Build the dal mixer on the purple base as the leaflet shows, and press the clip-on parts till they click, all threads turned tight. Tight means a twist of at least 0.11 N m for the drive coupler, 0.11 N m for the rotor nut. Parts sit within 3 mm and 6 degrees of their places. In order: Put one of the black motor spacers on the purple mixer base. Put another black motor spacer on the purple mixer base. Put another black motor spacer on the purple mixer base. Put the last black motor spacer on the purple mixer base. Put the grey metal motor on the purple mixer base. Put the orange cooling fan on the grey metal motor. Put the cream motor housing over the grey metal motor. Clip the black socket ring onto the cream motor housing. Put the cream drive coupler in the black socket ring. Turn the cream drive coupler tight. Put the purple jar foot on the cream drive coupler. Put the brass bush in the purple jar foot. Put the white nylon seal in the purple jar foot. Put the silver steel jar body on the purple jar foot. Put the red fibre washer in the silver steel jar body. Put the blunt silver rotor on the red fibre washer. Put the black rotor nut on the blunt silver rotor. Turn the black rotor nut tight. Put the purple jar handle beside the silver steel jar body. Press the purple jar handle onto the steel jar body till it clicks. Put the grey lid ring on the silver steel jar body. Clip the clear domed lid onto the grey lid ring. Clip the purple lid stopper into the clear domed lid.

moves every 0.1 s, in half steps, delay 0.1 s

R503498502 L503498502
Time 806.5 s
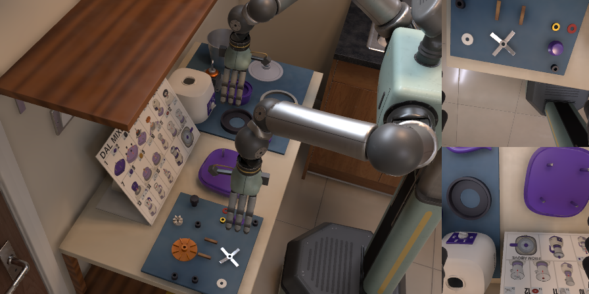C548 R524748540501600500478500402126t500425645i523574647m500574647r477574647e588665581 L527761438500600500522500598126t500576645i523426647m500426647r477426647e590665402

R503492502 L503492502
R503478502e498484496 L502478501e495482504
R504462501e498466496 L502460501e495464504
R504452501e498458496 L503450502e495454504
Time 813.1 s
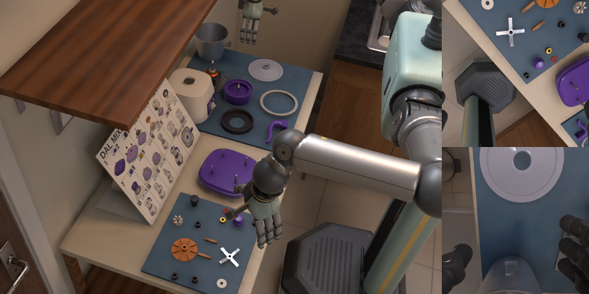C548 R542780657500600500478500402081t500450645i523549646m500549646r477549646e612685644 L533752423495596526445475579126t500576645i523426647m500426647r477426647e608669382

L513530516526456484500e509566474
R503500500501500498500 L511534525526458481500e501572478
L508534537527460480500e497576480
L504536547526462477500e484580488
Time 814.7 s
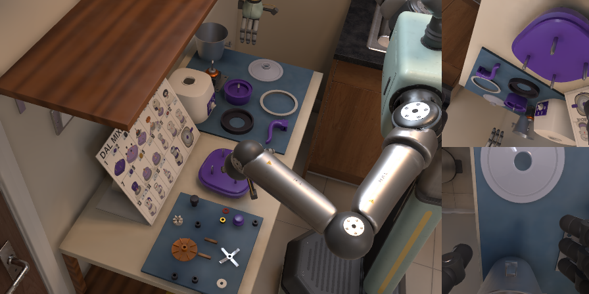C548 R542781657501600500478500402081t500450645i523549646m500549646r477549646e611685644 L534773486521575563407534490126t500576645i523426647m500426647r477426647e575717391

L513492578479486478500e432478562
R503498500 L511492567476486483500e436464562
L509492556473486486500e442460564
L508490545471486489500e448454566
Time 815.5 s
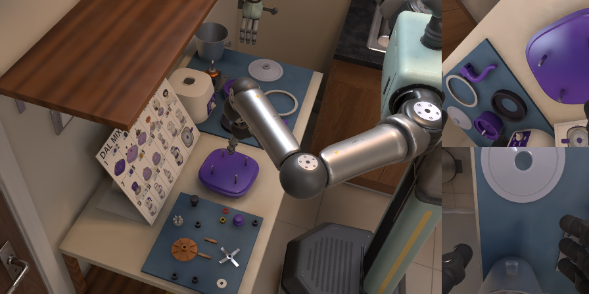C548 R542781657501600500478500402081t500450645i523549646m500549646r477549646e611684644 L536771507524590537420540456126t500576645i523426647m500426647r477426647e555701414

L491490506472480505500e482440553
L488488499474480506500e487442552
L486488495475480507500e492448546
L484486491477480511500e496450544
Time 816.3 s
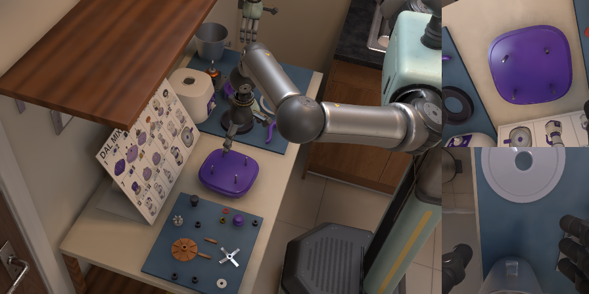C548 R542781657501600500478500402081t500450645i523549646m500549646r477549646e611684644 L529766505507599508435511425126t500576645i523426647m500426647r477426647e551678432

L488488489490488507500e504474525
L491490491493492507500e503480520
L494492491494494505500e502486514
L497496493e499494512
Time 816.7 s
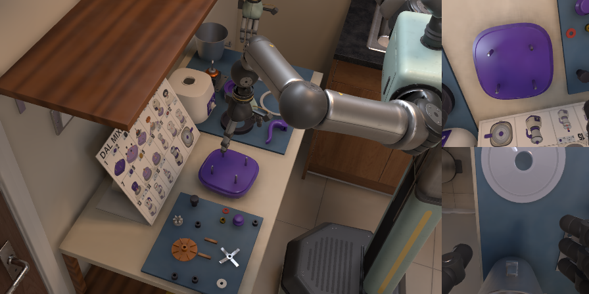C548 R542781657501600500478500402081t500450645i523549646m500549646r477549646e611684644 L526764503501600500441501419126t500576645i523426647m500426647r477426647e553671437

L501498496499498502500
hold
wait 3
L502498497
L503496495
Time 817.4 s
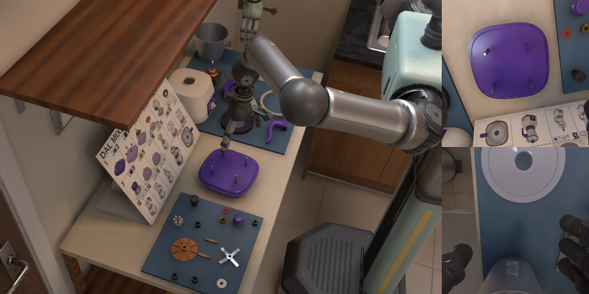C548 R542781657501600500478500402081t500450645i523549646m500549646r477549646e611684644 L525764503500600500442500419126t500576645i523426647m500426647r477426647e553671437

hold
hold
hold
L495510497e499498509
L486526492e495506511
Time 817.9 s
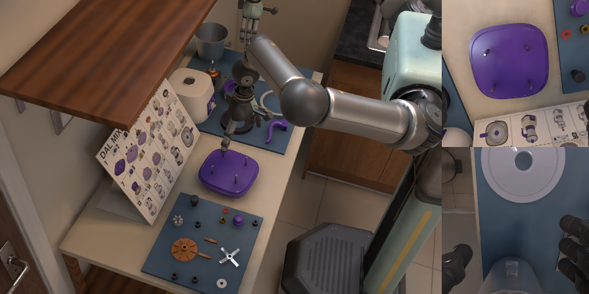C548 R542781657501600500478500402081t500450645i523549646m500549646r477549646e611684644 L525764503500600500442500419126t500576645i523426647m500426647r477426647e553670438

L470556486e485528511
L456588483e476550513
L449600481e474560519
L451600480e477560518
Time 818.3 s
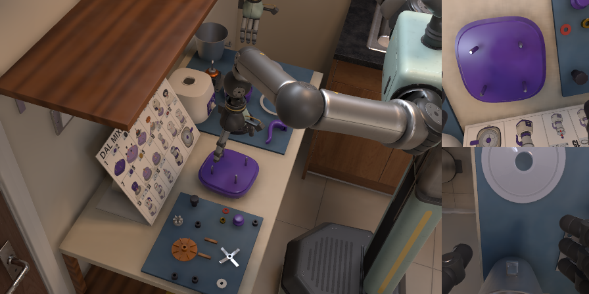C548 R542781657501600500478500402081t500450645i523549646m500549646r477549646e611684644 L519775501500600500442500419126t500576645i523426647m500426647r477426647e550676439

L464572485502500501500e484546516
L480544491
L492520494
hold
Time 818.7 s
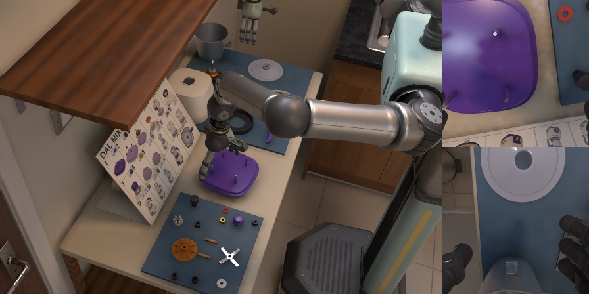C548 R541781657501600500478500402081t500450645i523549646m500549646r477549646e612684644 L510793498500600500442500419126t500576645i523426647m500426647r477426647e546686442

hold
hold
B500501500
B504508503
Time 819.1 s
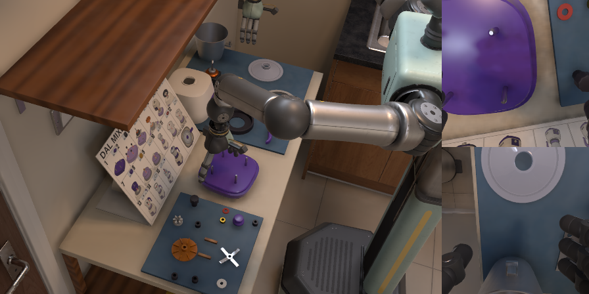C548 R542781657501600500478500402081t500450645i523549646m500549646r477549646e611684644 L510793498500600500442500419126t500576645i523426647m500426647r477426647e546686442

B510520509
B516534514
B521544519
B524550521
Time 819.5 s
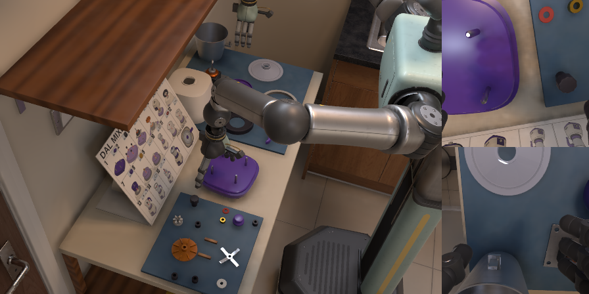C548 R531781646501600500481500402081t500450645i523549646m500549646r477549646e597684631 L504792485500600499444499417126t500576645i523426647m500426647r477426647e541686426

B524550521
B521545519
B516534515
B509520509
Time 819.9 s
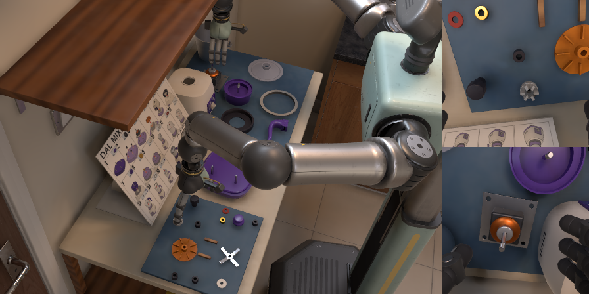C548 R509780620501600501487501401081t500450645i523549646m500549646r477549646e581684614 L492794458500600500449501414126t500576645i523426647m500426647r477426647e534686407

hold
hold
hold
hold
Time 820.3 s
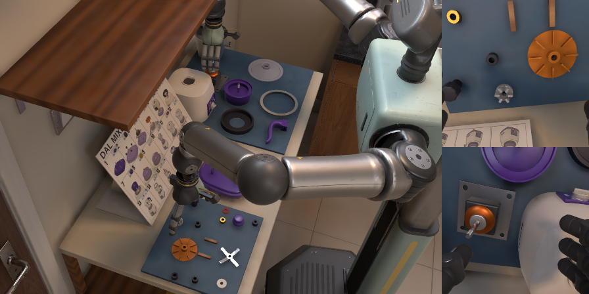C548 R505780614501600500488501401081t500450645i523549646m500549646r477549646e576684609 L490793452500600500450500413126t500576645i523426647m500426647r477426647e532686400

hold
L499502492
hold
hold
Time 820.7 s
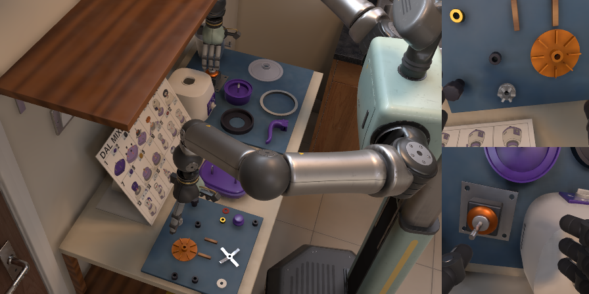C548 R505781614501600500488500401081t500450645i523549646m500549646r477549646e576684608 L490793452500600500450500413126t500576645i523426647m500426647r477426647e532686401

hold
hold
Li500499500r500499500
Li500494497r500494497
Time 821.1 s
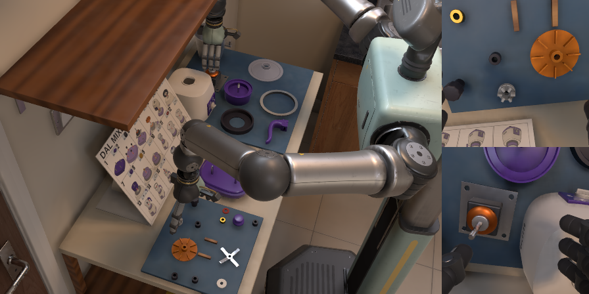C548 R505781614501600500488500401081t500450645i523549646m500549646r477549646e576684608 L490793453500600500450500413126t500576645i523426647m500426647r477426647e532686401

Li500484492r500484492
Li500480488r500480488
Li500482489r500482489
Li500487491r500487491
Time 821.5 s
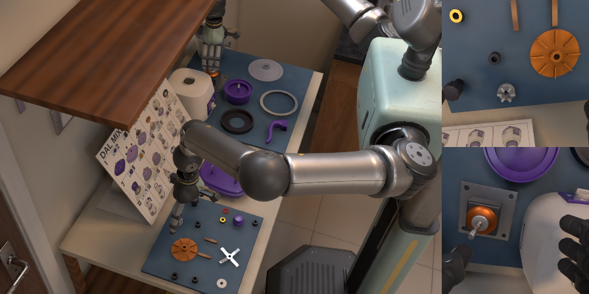C548 R505781614501600500488500401081t500450645i523549646m500549646r477549646e576684608 L490793452500600500450500413126t500576645i523412640m500426647r477412640e532686401

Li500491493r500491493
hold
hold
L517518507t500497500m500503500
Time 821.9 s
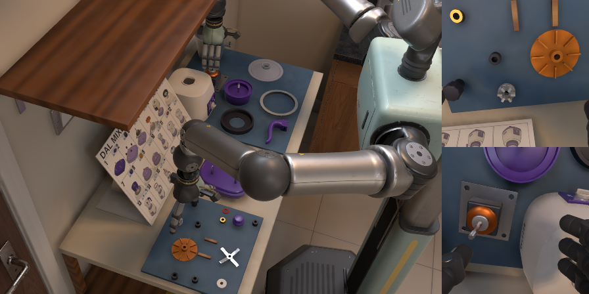C548 R505781614501600500488500401081t500450645i523549646m500549646r477549646e576684608 L490793452500600500450500413126t500576645i523399630m500426647r477399630e532686401

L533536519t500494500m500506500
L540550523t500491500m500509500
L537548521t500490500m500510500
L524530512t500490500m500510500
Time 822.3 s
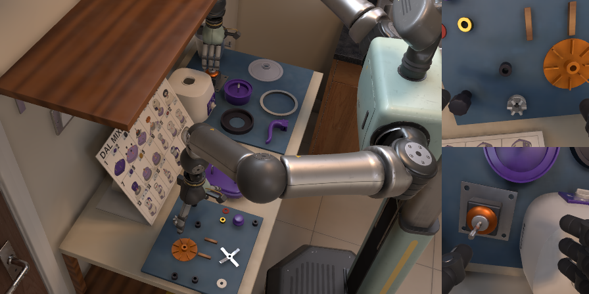C548 R505781614501600500488500401081t500450645i523549646m500549646r477549646e576684608 L495800456500600500450500413120t500570645i523398629m500432647r477398629e531690402

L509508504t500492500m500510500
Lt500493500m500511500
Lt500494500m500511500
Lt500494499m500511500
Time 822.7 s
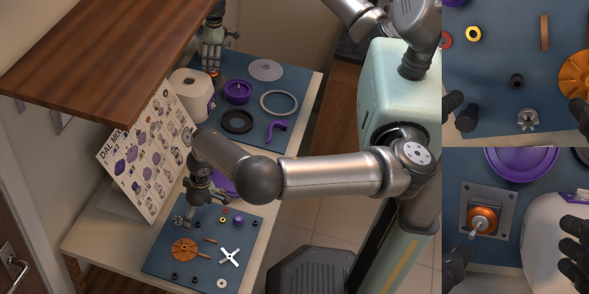C548 R505781614501600500488500401081t500450645i523549646m500549646r477549646e576684608 L498804458500600500450500413097t500560646i523398629m500445647r477398629e530693403

Lt500493499m500511500
L500498497t500492499m500511500
Lt500492500m500512500
Lt500491500m500512500
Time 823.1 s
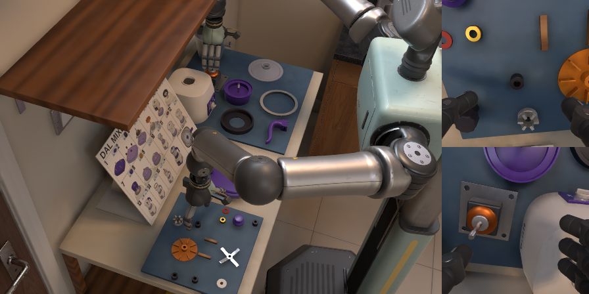C548 R505781614501600500488500401081t500450645i523549646m500549646r477549646e576684608 L498804458500600500450500413073t500551645i523398629m500460647r477398629e530693403

Lt500491500m500505500
Lt500491500m500505500
Lt500491500
Lt500490500m500503500
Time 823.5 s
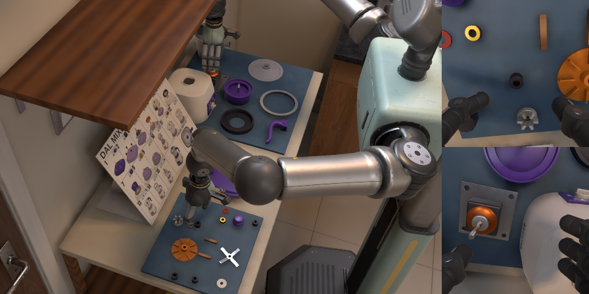C548 R505781614501600500488500401081t500450645i523549646m500549646r477549646e576684608 L498804458500600500450500413055t500542645i523398629m500469647r477398629e530693403

L502502497t500489500m500505500
L502508497t500488500m500506500
L501512496t500493500m500506500
L500510497t500495500
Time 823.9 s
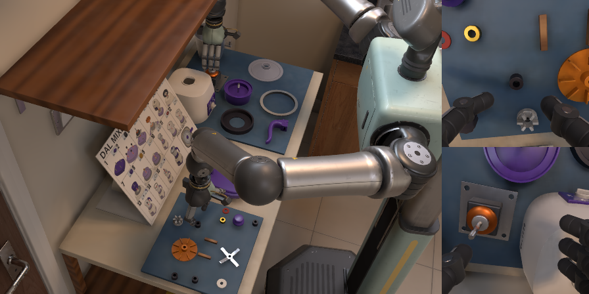C548 R505781614501600500488500401081t500450645i523549646m500549646r477549646e576684608 L498805458500600500450500413038t500530645i523398629m500474647r477398629e530694403

L501510498t500497499m500504499
L501510498t500492498i500503502m500511497r500503502
L502510497t500499500i500499500m500501500r500499500
L501510498t500499501m500497501
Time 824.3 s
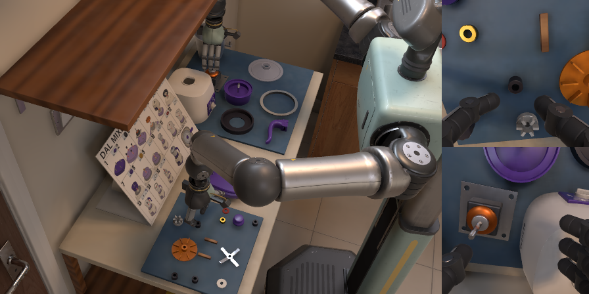C548 R505781614501600500488500401081t500450645i523549646m500549646r477549646e576684608 L497807457500600500450500413025t500525644i523399631m500482645r477399631e529695403

L503510500t500500501m500495501
L503510500
L501510498
L502510497
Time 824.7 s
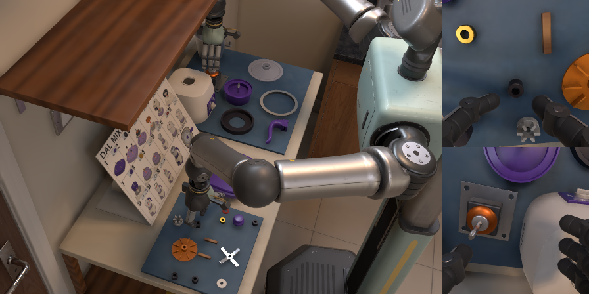C548 R505781614501600500488500401081t500450645i523549646m500549646r477549646e576684608 L498810458500600500450500413029t500525645i523397629m500477646r477397629e529697404

L502510497
L502510497
L501510498
L501510498
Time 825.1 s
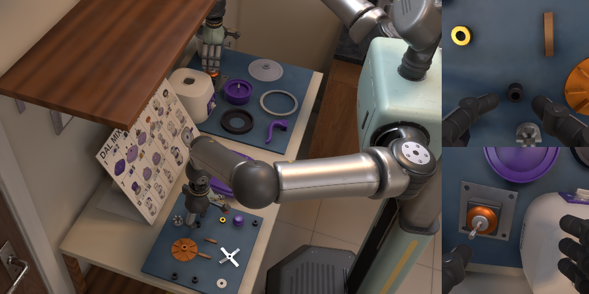C548 R505781614501600500488500401081t500450645i523549646m500549646r477549646e576684608 L498812457500600500450500413029t500524645i523397629m500477646r477397629e529698404

L501510498
L501510498e497504510
L504510498
L503510500
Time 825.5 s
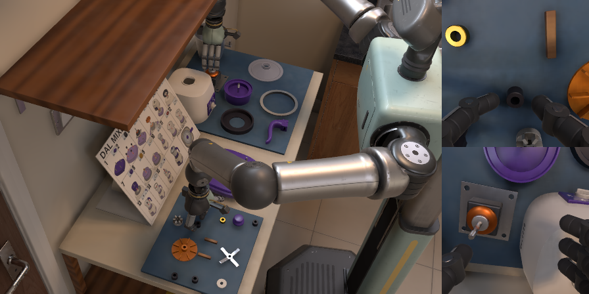C548 R505781614501600500488500401081t500450645i523549646m500549646r477549646e576685608 L497815458500600500450500413029t500524645i523397629m500477646r477397629e529699405

L502510497
L502510497
L501498498t500501500
L502498497
